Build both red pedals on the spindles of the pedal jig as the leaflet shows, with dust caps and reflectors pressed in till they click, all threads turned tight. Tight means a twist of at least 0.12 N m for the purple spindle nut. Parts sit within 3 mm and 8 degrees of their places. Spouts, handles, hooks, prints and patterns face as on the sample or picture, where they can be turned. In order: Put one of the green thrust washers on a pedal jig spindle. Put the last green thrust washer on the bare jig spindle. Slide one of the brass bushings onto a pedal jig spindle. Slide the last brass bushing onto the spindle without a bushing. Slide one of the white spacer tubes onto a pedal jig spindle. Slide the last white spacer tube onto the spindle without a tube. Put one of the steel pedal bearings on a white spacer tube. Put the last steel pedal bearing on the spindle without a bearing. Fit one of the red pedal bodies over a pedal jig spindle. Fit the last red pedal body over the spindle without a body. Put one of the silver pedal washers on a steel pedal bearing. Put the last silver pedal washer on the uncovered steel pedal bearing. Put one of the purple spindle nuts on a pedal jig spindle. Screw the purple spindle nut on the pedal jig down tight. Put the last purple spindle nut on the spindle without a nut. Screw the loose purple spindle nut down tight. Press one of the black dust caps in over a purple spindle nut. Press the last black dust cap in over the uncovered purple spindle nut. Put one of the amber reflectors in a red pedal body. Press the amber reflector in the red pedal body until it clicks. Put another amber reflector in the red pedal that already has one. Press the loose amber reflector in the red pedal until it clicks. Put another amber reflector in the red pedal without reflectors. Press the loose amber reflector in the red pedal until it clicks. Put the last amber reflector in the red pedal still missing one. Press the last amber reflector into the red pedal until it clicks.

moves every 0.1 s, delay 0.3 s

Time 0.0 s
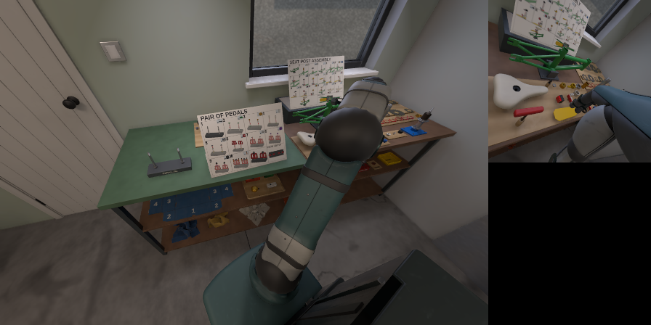C544 R609600408499600500560500580096t515488623i521606624m504606625e543542311 E469545

hold
R500499500
R500495500e500495500
R500490500e500489500
R500486500e500485500
R500482500e500482500
R500478500e500480500
R500474500e500479500
R500476500e500479500
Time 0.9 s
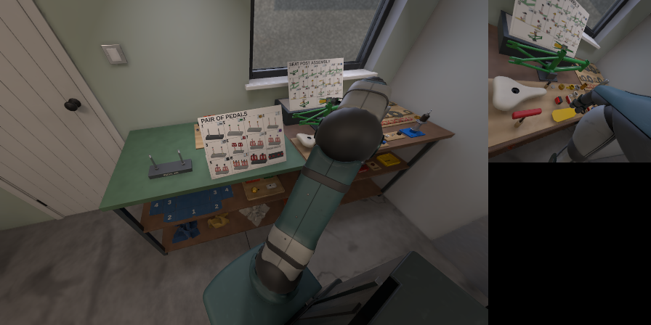C544 R609600408499600501560500580096t515488623i521606624m504606625e543542311 E469545

R500478500e500479500
R500480500e500479500
R500479500e500479500
R500479500e500479500
R500479500e500479500
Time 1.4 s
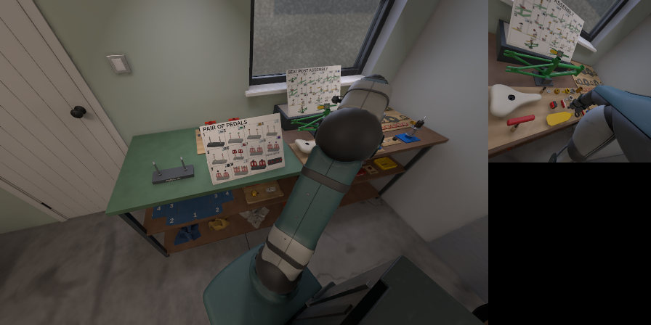C544 R609599408499600500560500580096t515488623i521606624m504606625e543542311 E469545

R500480500e500479500
R500479500e500479500
R500479500e500479500
R500478500e500479500
R500480500e500479500
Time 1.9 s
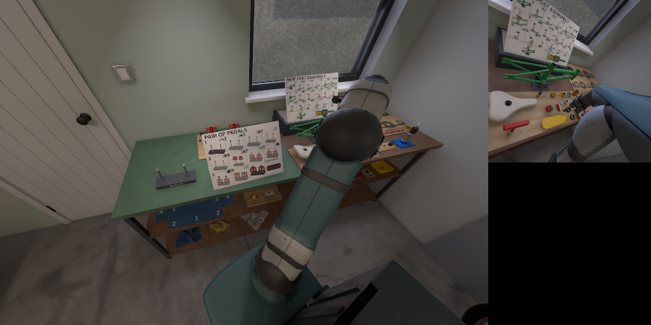C544 R609599408499600500560500580096t515488623i521606624m504606625e543542311 E469545

R500480500e500479500
R500480500e500479500
R500479500e500479500
R500478500e500479500
R500479500e500479500
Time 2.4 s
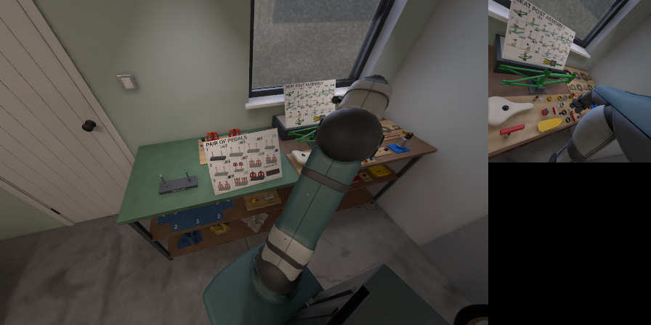C544 R609599408499600500560500580096t515488623i521606624m504606625e543542311 E469545

R500479500e500479500
R500480500e500479500
R500480500e500479500
R500483500e500479500
R500487500e500481500
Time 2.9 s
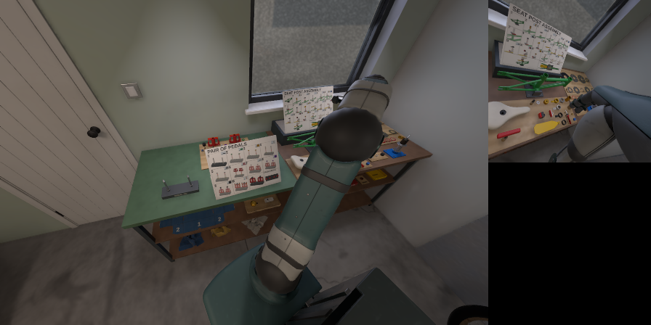C544 R609599408499600500560500580096t515488623i521606624m504606625e543542311 E469545

R500491499e500488500
Re500495500
R500498500
hold
hold
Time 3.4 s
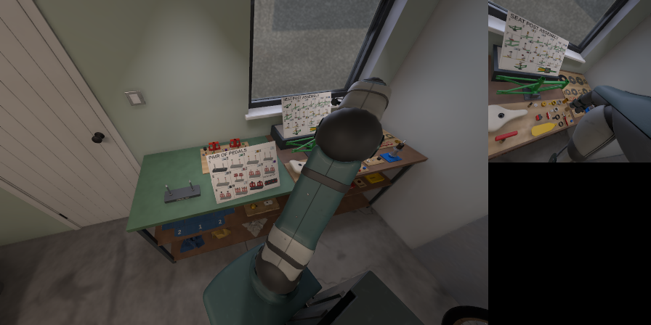C544 R609601408499600500560500580096t515488623i521606624m504606625e543542311 E469545

hold
B500500494
B501500482
B502500467
B503500453
R501500500 B504500442
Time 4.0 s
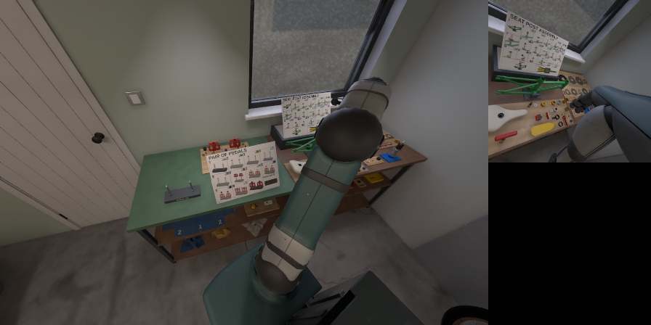C544 R610601408499600500560500580096t515488623i521606624m504606625e543542311 E469545

R501500499 B504500435
B504500431
B505500429
B505500431
B504500437
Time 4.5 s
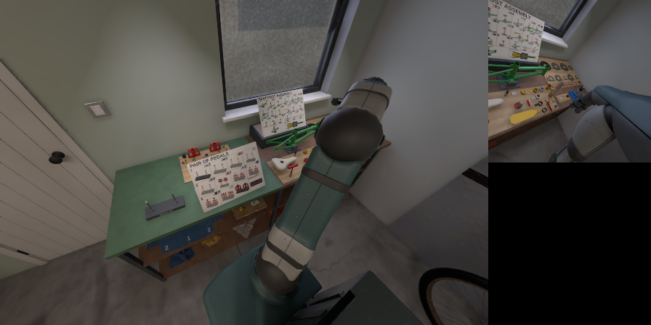C544 R610601407499600500560500580096t515488623i521606624m504606625e544542310 E469545

B503500445
B503500457
R500499500 B502500470
R499499501 B501500485
R499500500 B505500497
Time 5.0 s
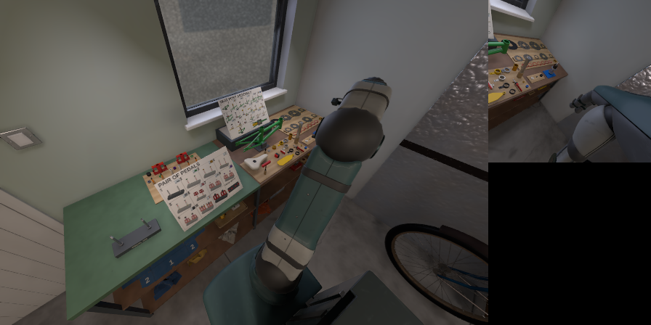C544 R610601407499600500560500580096t515488623i521606624m504606625e543542310 E469545

B516500501
B530500501
B543500500
B552500500
B557500500
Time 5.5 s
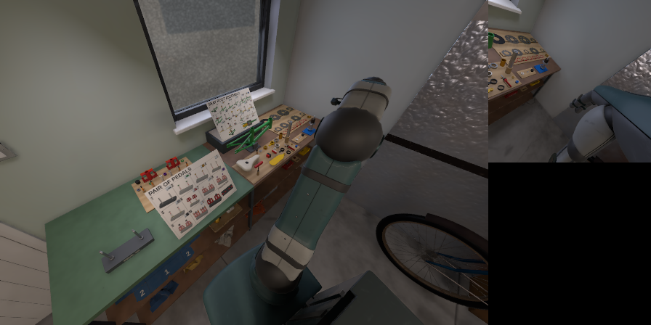C544 R609600408499600501560500580096t515488623i521606624m504606625e543542312 E469545

B557500500
B553500500
B544500501
R501499498 B532500501
B517500500
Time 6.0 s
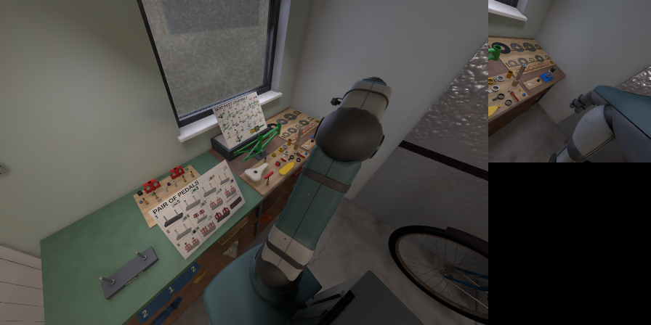C544 R609601408499600500560500580096t515488623i521606624m504606625e543542310 E469545

hold
hold
hold
hold
hold
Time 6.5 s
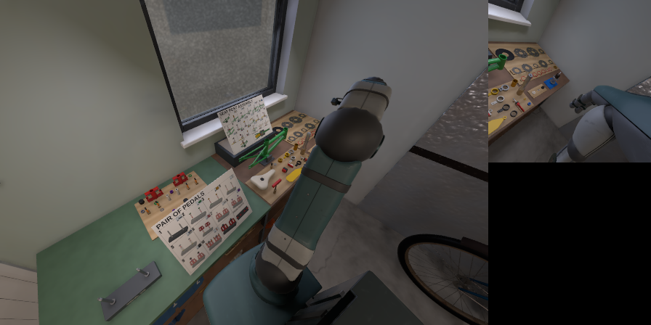C544 R610601407499600500560500580096t515488623i521606624m504606625e544542310 E469545

hold
hold
E508501
E530504
E562508
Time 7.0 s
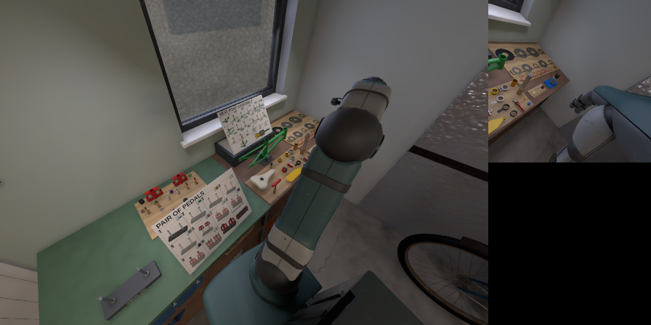C544 R609600408499600500560500580096t515488623i521606624m504606625e543542311 E469545

E595512
E621516
E634518
E634518
E618515
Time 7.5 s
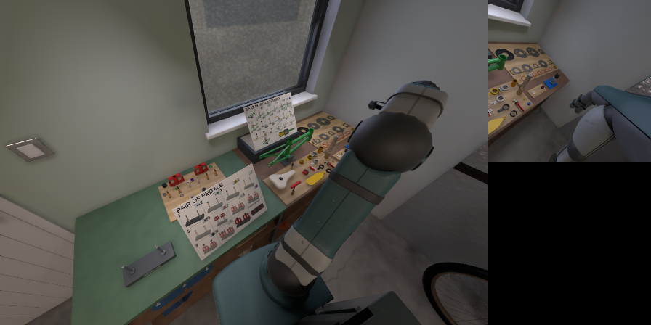C546 R645600380499600501576500565096t515488623i521606624m504606625e560541300 E481546

E590512
E554507
hold
hold
hold
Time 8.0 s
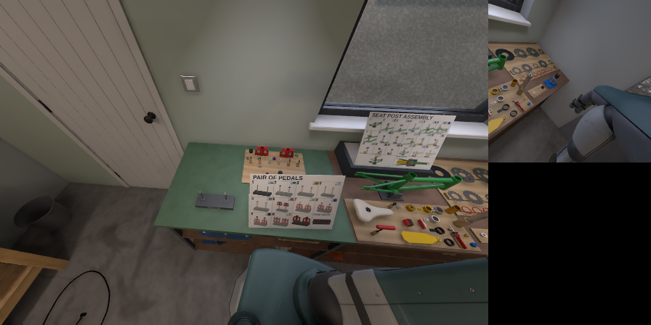C551 R706598259500600501600500504096t515488623i521606624m504606625e589540249 E520551

hold
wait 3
Ri499500500m500493500
Ri497500500m500467494
Ri495500500m501444473
Ri495500500m502448456
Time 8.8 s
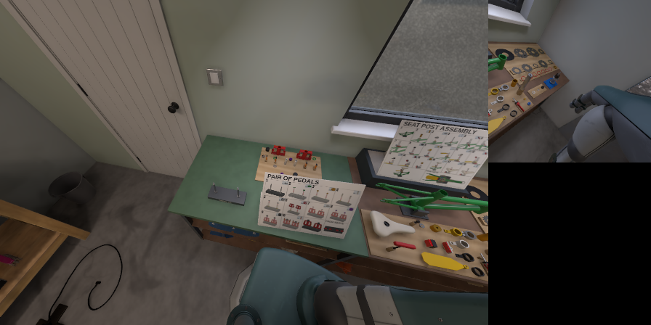C552 R707598240500600501600500495096t515488623i521606624m504606625e590539241 E525552

Rm502471460
Rm501491477
Rm500497491
Rm500499494
R499501501t500504501i500493501
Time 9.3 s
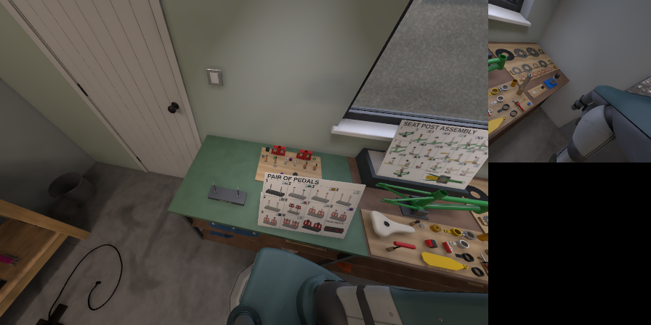C552 R707598240500600501600500495072t515488623i515605624m506545582e590539241 E525552

R495505509500499500500t500512501i500483498
R490510520501498500500t500511501i500484497
R484515531501496499500t500512499i500485489
R480519539502495499500t500510494i501487485
R478521543502494499500t500512487i501489487
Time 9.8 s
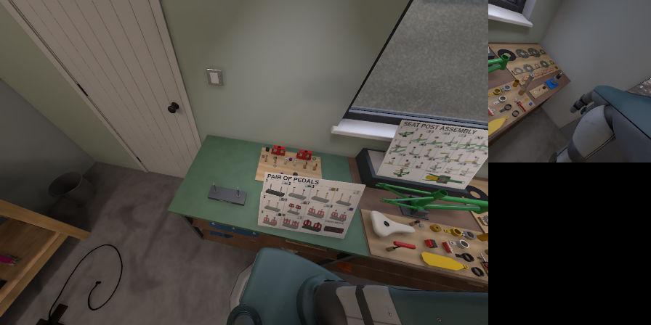C552 R706600243500600501600500496058t515495624i515593624m506543574e589539242 E525552

R478523544502494500500t500512484i501490493
R477523545502494500500t501511487i500498498
R477522546502493499500t500507495i500499500
R477523546502493499500t500507499i501493498m500500499
R477523546503493500500t500501499i500497500m501500500
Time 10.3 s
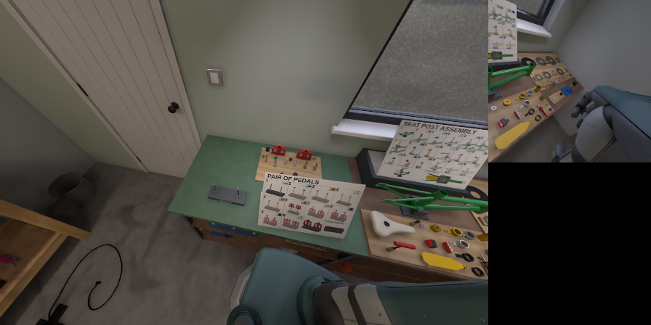C552 R695611264501600504600499506030t516514611i516573608m506543574e581536246 E525552

R477522546503493500500t501506497i501494498m500500499
R477522546502493500500t502516494i502487495m500500497
R477523546502492500500t500500499i500499500m500500501
R477523547502492500500t500497501i499506502
R477523547503493500500m500500502
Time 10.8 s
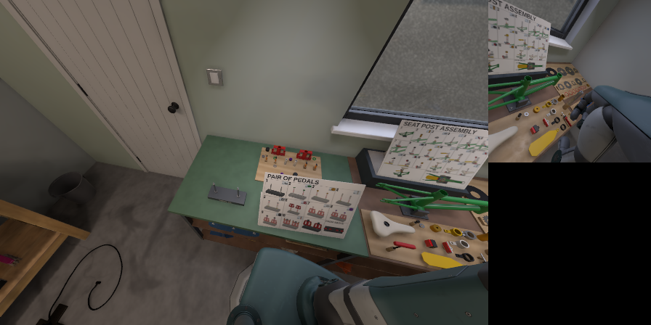C552 R682624288502600509598497520018t517522606i517568606m506543574e577535250 E525552

R476523546503493501500
R476523546502492501500
R477523546502492500500
R477523546503492500500
R477524546503493501500
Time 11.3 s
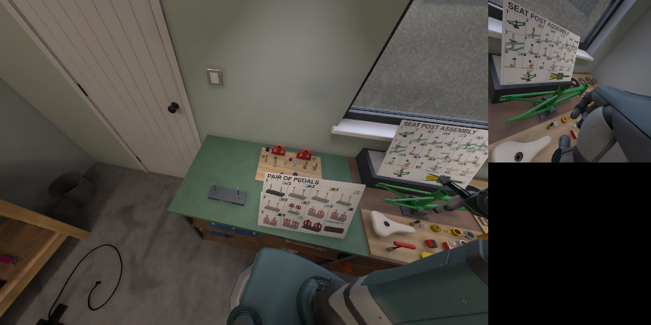C552 R669636313499599513594496534020t517523606i517571607m506543574e579536257 E525552

R477524546503493501500
R478524546503493501500
R478524545502493501500
R477524545502493501500
R478524546503494501500
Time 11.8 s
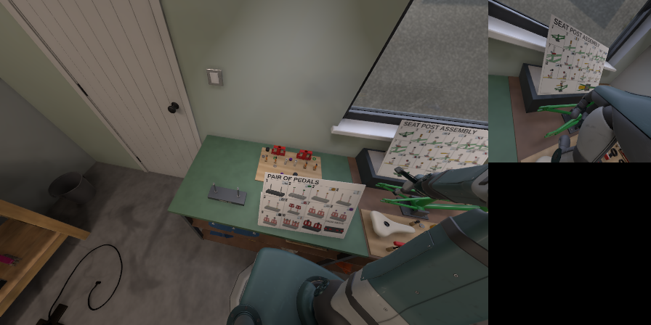C552 R657650337496599516588496547020t517522606i517572607m506543574e583541268 E525552

R478525545503494501500
R479525545502494501500
R479525544502495501500
R480526544502495502500
R480526545502495502500
